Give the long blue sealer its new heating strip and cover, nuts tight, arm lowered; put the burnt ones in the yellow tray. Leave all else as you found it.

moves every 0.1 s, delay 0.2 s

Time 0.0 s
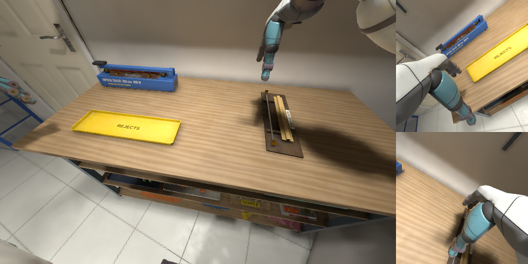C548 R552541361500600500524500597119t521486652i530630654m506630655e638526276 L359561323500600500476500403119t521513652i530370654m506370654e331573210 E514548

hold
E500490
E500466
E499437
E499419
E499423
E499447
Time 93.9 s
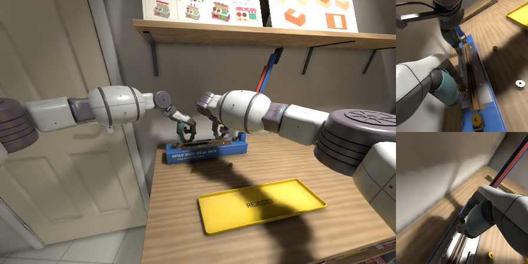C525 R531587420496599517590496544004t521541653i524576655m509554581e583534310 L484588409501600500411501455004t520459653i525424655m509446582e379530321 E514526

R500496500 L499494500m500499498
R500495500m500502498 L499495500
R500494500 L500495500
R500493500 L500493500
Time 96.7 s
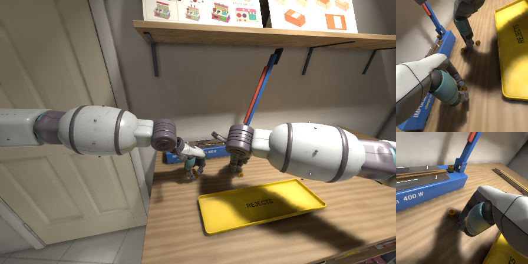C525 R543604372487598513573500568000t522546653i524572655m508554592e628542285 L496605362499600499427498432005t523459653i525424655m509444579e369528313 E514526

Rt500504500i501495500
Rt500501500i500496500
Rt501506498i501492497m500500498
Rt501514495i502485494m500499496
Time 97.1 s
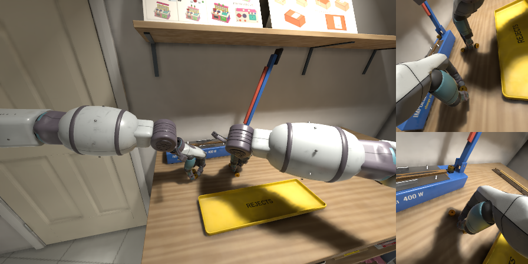C525 R543604372487598513573500568000t522549653i525568656m508554593e628542285 L496605362499600499427498432005t523459653i525424655m509444579e369528313 E514526

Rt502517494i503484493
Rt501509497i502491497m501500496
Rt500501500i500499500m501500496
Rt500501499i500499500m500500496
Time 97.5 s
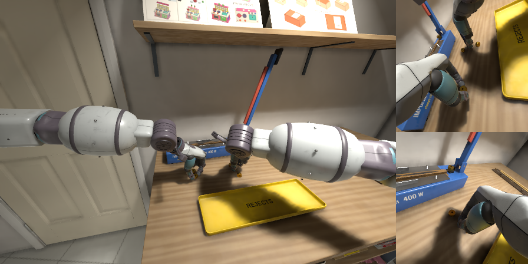C525 R543604372487598513573500568000t521551653i525565654m508553589e628542285 L496605362499600499427498432005t523459653i525424655m509444579e369528313 E514526

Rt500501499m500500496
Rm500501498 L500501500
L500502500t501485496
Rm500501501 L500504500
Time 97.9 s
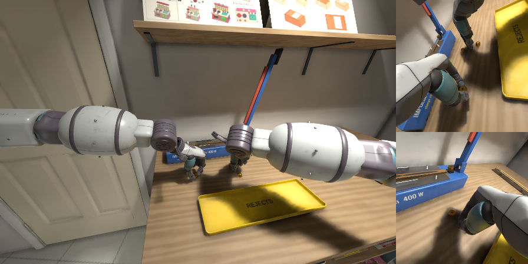C525 R543604372487598513573500568000t521549652i525567655m509554584e628542285 L496605362499600499427498432005t523459653i525424655m509444579e369528313 E514526

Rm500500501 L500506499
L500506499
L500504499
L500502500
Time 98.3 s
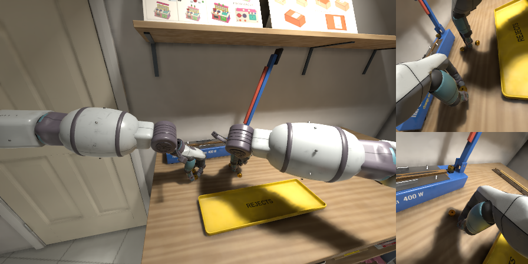C525 R543604372487598513573500568000t521549652i525566655m509554585e628542285 L496607361499600499427498432005t523460653i525424655m509444579e369529313 E514526

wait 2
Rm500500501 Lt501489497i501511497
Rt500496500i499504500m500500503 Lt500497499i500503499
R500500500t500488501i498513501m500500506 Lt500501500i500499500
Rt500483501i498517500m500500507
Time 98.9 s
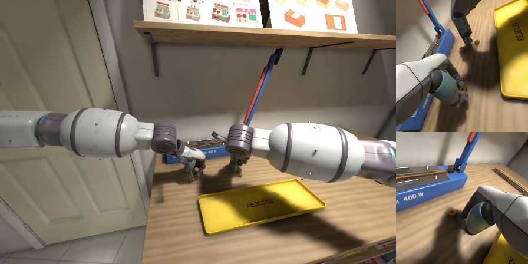C525 R543604372487598513573500568000t521549652i525567655m509554585e628542285 L496607361499600499426499432006t523460653i524424655m509444579e369529313 E514526

Li500498500
Lt500500499
Lt500502499i499495500
Lt500503500i499494501
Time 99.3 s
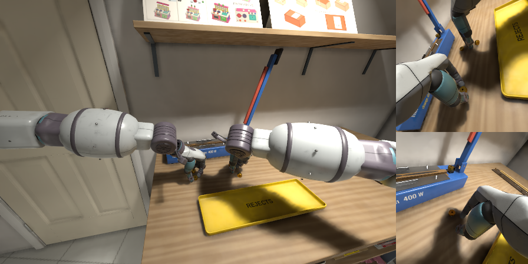C525 R543604372487598513573500568015t521533653i523583655m509554593e628542285 L496607361499600499426499432008t522463653i525423654m509444579e369529313 E514526

hold
Li500494501
R500499500
R500492500 L500499500i500495501
